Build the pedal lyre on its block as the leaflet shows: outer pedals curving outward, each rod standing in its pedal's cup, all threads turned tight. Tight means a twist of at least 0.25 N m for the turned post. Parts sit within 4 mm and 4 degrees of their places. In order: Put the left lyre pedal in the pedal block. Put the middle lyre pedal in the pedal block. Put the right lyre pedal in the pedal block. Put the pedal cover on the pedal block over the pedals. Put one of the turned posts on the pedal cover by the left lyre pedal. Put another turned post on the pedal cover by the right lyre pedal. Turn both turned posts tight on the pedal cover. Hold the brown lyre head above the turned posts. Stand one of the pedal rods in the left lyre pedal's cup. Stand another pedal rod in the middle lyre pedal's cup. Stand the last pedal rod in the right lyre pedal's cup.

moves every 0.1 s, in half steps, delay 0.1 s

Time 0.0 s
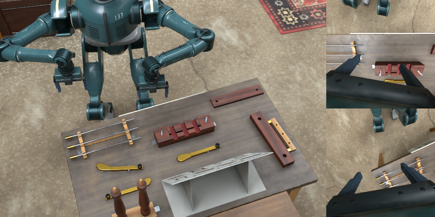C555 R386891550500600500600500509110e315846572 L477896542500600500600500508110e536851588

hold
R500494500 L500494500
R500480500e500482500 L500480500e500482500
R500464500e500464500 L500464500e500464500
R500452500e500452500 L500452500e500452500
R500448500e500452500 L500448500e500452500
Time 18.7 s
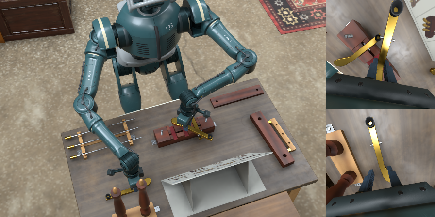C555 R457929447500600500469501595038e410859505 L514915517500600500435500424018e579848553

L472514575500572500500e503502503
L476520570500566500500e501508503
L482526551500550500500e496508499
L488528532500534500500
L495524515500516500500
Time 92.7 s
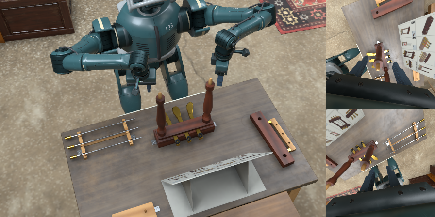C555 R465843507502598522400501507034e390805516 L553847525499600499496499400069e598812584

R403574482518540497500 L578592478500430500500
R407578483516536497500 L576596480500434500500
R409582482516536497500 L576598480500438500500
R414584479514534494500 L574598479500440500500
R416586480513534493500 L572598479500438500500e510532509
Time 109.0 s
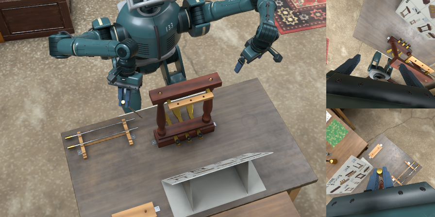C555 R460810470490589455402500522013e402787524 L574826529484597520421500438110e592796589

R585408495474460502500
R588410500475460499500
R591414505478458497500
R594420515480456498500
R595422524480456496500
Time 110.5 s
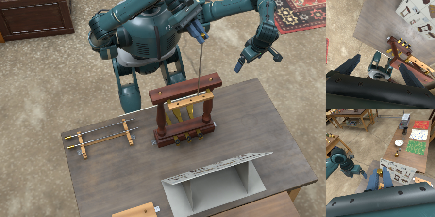C555 R531764504563564456442500418013e438777534 L574826529484597520421500438110e592796589

R515520519
R505516506500496500500
R500510500
hold
hold
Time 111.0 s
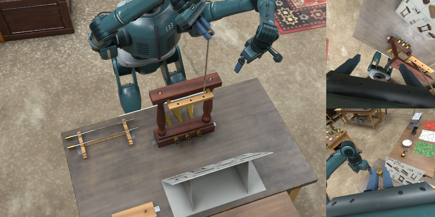C555 R533768508565564460448500415013e437778532 L574826529484597520421500438110e592796589

hold
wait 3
R499500497
R499504496
R498510493
R500514494
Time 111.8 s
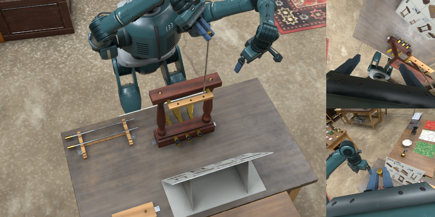C555 R533769507565564460447500415013e437778531 L574826529484597520421500438110e592796589

R499516496
R499518497
R499518497
R500518500
R500514500
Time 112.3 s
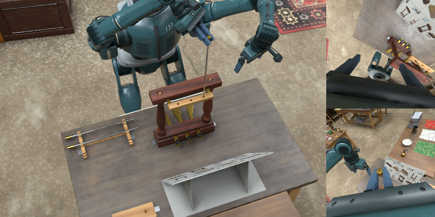C555 R533773506565564460448500415013e435780529 L574826529484597520421500438110e592796589

R500510500
hold
hold
hold
R500508500
R499518502
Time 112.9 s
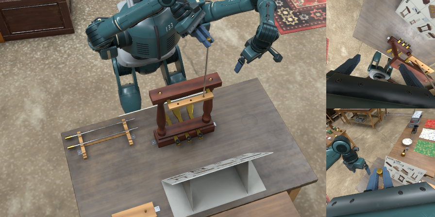C555 R533775506565564460448500415013e434780528 L574826529484597520421500438110e592796589

R499534502
R499548502
R498564499
R498576499
R500588500499500502500
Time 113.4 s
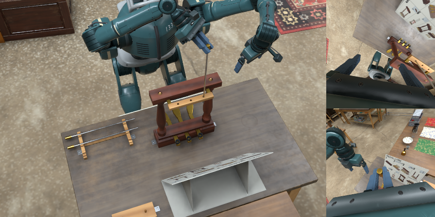C555 R533787507566564460448500415013e428784523 L574826529484597520421500438110e592796589

R500594500
R501598498
R499598497
R499596497e487522481
R501588498
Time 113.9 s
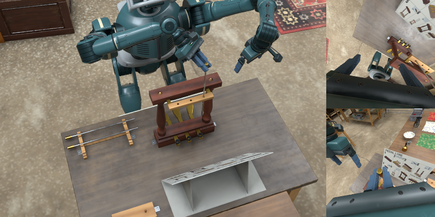C555 R533812507566564460448500415013e424792516 L574826529484597520421500438110e592796589

R501566498
R498544499
R498522499500502500500
hold
hold
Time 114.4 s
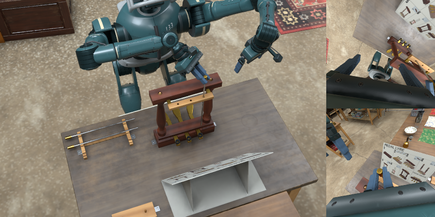C555 R533825507566564460447500415013e423795514 L574826529484597520421500438110e592796589

hold
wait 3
R500510500
R500522500
R500540500
R500554500
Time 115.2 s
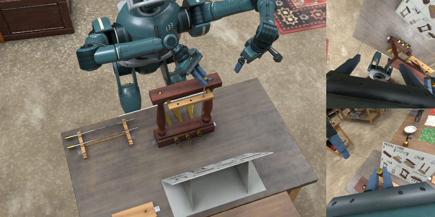C555 R533830507565564459447500415013e424796513 L574826529484597520421500438110e592796589

R502562501
R502558501
R500548500
R499538502e504510495
R500530500e503506497
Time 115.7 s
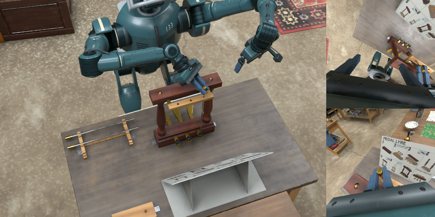C555 R534844507565564459447500415013e425801510 L574826529484597520421500438110e592796589

R500524500
R500518500
R500512500
hold
hold
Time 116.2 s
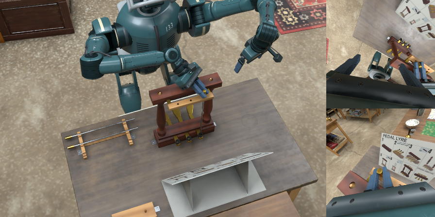C555 R534848507565564460448500415013e426802509 L574826529484597520421500438110e592796589

R498502499500500500515
L500500500
hold
hold
R502500501
hold
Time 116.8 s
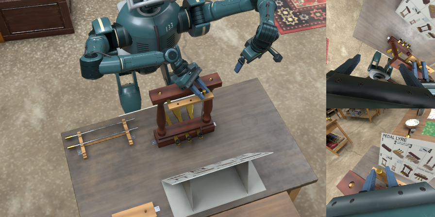C555 R533848507565564460448500415028e426803509 L574826529484597520421500438110e592796589

R497496503
R487490507
R475478513500502500500
R460468519501504503500
R439460521505508506500
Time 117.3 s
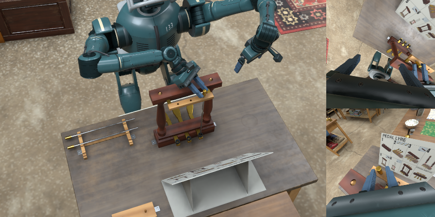C555 R530845509565564459447500415028e421800511 L574826529484597520421500438110e592796589

R415460517509516511500e443464528
R393466513515528517500
R376474507522536524500
R365484502525542527506
R360494498530546526500
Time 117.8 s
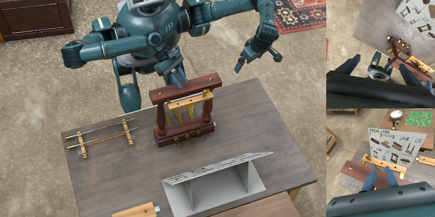C555 R504836512545577456429501429028e404793518 L574826529484597520421500438110e592796589

R358506497533550523500e428502528
R359518495535552522500e427512525
R363530495536552518500e426526521
R368542492539552515500e426542516
R375554490540552513500e426554516
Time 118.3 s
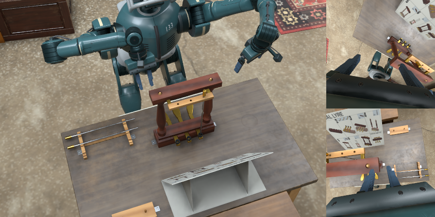C555 R467840510512594469405502468034e384799523 L574826529484597520421500438110e592795590

R382564490539552508500e424564520
R388572490539552504500e425572527
R392578489538552499500e427578533
R401582490535552496500e430580541
R407584490532550493500
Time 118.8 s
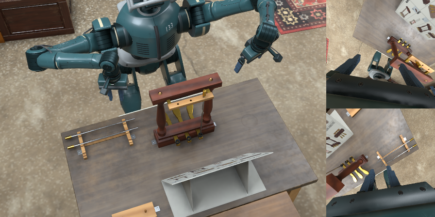C555 R437858507502600502401501515034e364818531 L574826529484597520421500438110e592796589

R411588489530548491500
R416592488531546489500
R420594487527546488500
R423594486524546484500
R425594487522546484500
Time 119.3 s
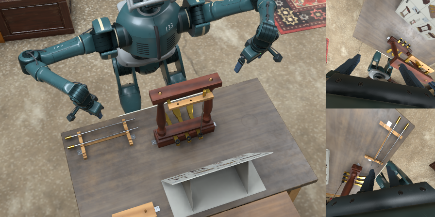C555 R414882504518595525417501556034e352836547 L574826529484597520421500438110e592796590

R426596487521546481500
R428598488517544480500
R429598486515544480500
R431596487513544479500
R435592488511542478500
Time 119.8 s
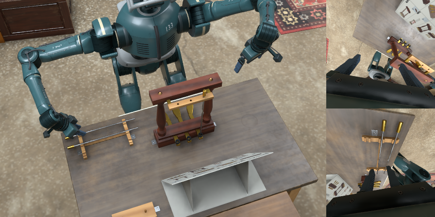C555 R395908501545585528447500585034e349841555 L574826529484597520421500438110e592796590

R443578488507534483500
R457556491504524489500
R477532495502516494500
R490514497
hold
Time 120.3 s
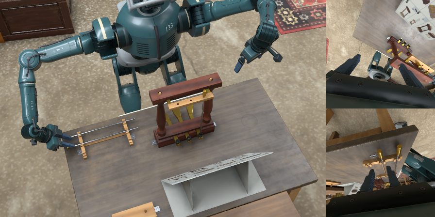C555 R383924500561577520469500595034e350841552 L574826529484597520421500438110e592796590

hold
hold
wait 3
R499506502
R498516506
R496528507501498503500
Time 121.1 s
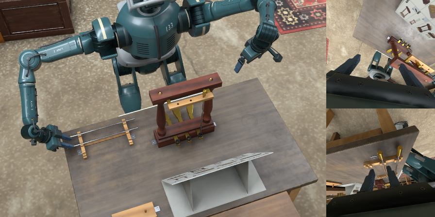C555 R383925500561577520469500595034e350841551 L574826529484597520421500438110e592796589

R494538506
R496544505
R497542501
R500532500e510510482
R500522500e507510492
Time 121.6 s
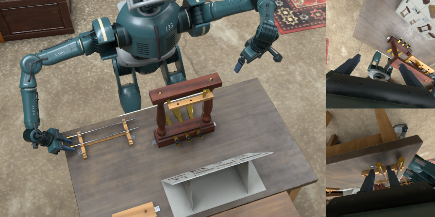C555 R382935501560577521467499595034e352842545 L574826529484597520421500438110e592796589

R498510499499500502500e503506497
Re502502501
R500500500
R502500501500500500466
hold
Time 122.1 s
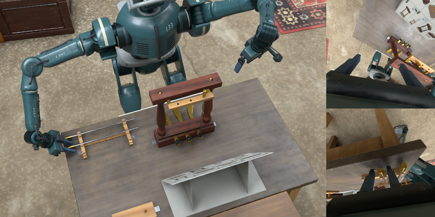C555 R382937501559578521467499594034e353843545 L574826529484597520421500438110e592796589

R500500500
hold
hold
hold
R500498500
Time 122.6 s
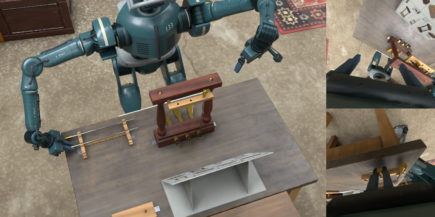C555 R382937501559578521467499594013e353843545 L574826529484597520421500438110e592796589

R500490500
R500478500
R499458502
R501440503501500498500
R500424500
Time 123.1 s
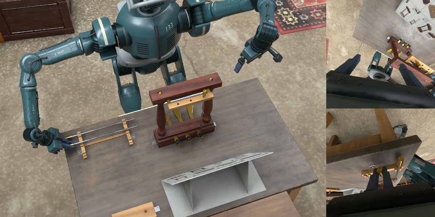C555 R382929501559578521467499595013e350841551 L574826529484597520421500438110e592796589

R500416500
R501410503
R501412503
R499430502
R500454500
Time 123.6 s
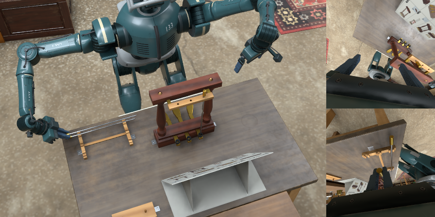C555 R382907501559578520468500595013e347839561 L574826529484597520421500438110e592796589

R500478500
R502492501
hold
R500500500
R500498500500498500500
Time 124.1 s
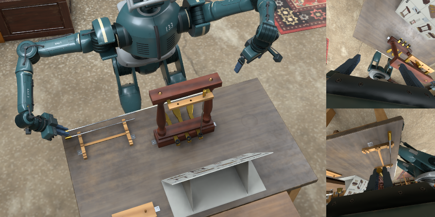C555 R382904501559578521468499595013e347839562 L574826529484597520421500438110e592796589

R510488501498494506500
R523472501496490511500
R540450500491484522500
R552430500486478531500e503502497
R560416496483474534500e507502479
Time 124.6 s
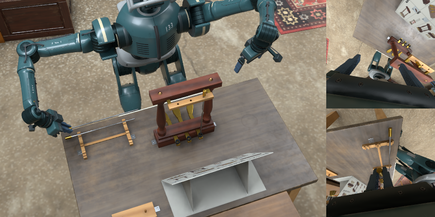C555 R390894501543588521457500590013e347839562 L574826529484597520421500438110e592796589

R561408492481474534500e509498457
R561406488482472532500
R559404487480472531500
R560402483478472529500
R559402481477474526500
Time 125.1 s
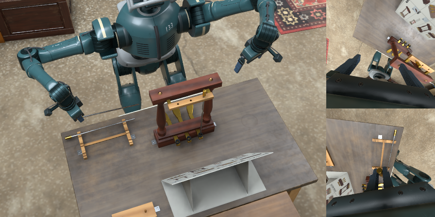C555 R406869497511599509436500577013e352836546 L574826529484597520421500438110e592796589

R557400478478474524500
R558400476478472522500e554448423
R558398474477472520500e555426440
R559398472475472519500e556410457
R561398473474472517500e558406470
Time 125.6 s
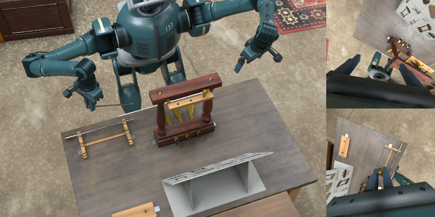C555 R422842491491599487419500558013e366819529 L574826529484597520421500438110e592796589

R561398473474472515500e558408483
R563398474476472511500e558406497
R565398474476470511500e558400516
R567398475476470509500e557398531
R568396477475470507500e559416527
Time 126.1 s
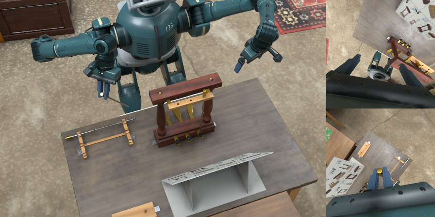C555 R439815484486591462406500534013e381794530 L574826529484597520421500438110e592796589

R572396479474468504500e558438514
R576400480475466505500e561454507
R579404483476466503500
R583406489477464501500
R588408494477464499500
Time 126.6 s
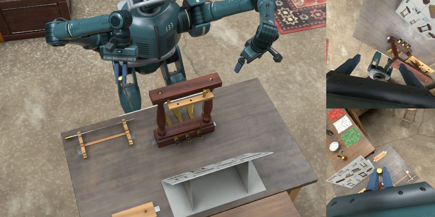C555 R459789479498580441400501504013e397781532 L574826529484597520421500438110e592796589

R592412500480462498500
R598418508480460498500
R604426516482460496500
R607438527485458495500
R610450537487458496500
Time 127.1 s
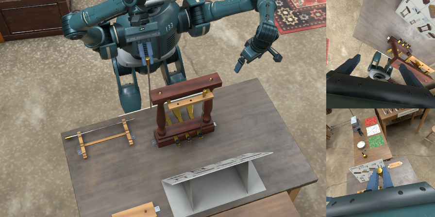C555 R486768482523570432405501468013e414775534 L574826529484597520421500438110e592796589

R611464548489458494500
R610476556493460496500
R604492562495464496500
R593504563496468499500
R570516549498474499500
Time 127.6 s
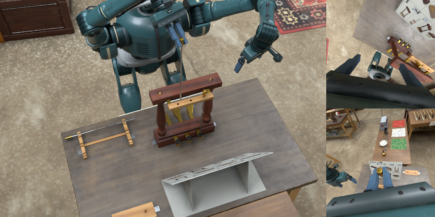C555 R514763497548565440422500438013e428773536 L574826529484597520421500438110e592796589

R544524533498482499500
R520526515
R505520506
hold
R498502499
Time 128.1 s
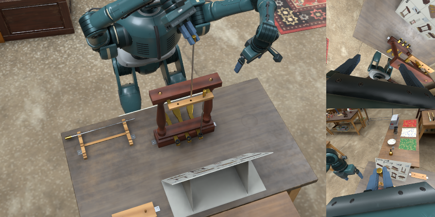C555 R520768502553564444427500432013e428775534 L574826529484597520421500438110e592796589

hold
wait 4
R500502500
R501504498
R499510496
R499514496
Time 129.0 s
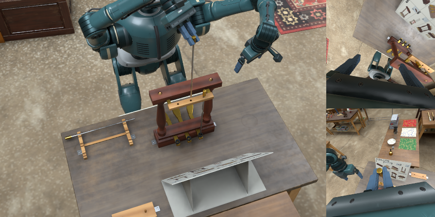C555 R520769502552564444427500432013e427775533 L574826529484597520421500438110e592796589

R499516497
R501516498
R500516500
R500516500
R500512500
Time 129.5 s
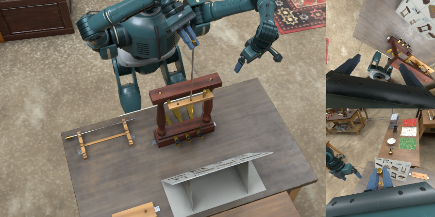C555 R520773501553564444427500432013e425776532 L574826529484597520421500438110e592796589

R500508500
hold
hold
hold
R499508502
R501520503
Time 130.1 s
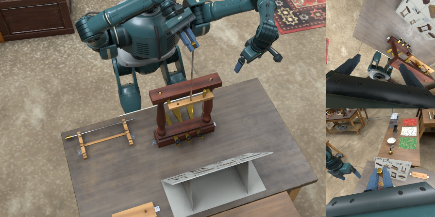C555 R520775501553564444427500432013e425777531 L574826529484597520421500438110e592796589

R502534501
R500548500499500502500
R500564500
R501576503
R500586500
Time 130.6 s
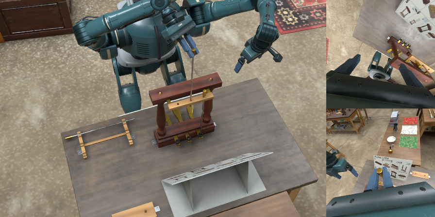C555 R520787502552564443427499432013e421780527 L574826529484597520421500438110e592796589

R499594497e481518481
R499598497
R499598497
R501596498
R501588498500502500500
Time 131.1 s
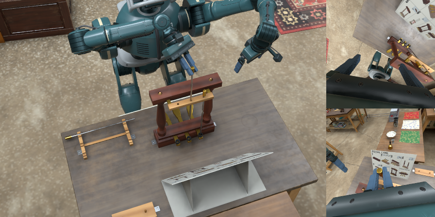C555 R520813502553564444427500431013e417786521 L574826529484597520421500438110e592796590

R499566497
R499542497
R501522498
hold
hold
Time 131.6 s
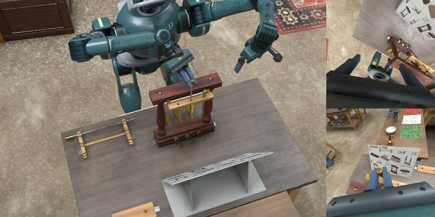C555 R520826502552564444427500432013e417789518 L574826529484597520421500438110e592796589

hold
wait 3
R500508500
R500522500
R500542500
R500554500e505510491
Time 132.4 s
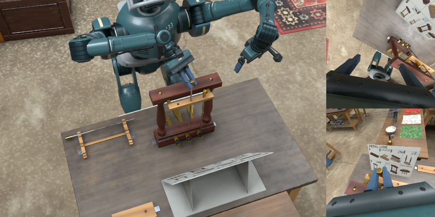C555 R520829502552564444427500432013e418790517 L574826529484597520421500438110e592796589

R500560500
R499558502
R499550502
R500540500
R500530500
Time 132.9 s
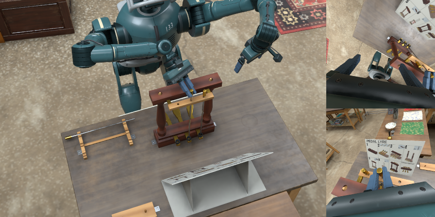C555 R520843503553564444427500432013e420794514 L574826529484597520421500438110e592795590

R500524500
R500518500
R500512500
hold
hold
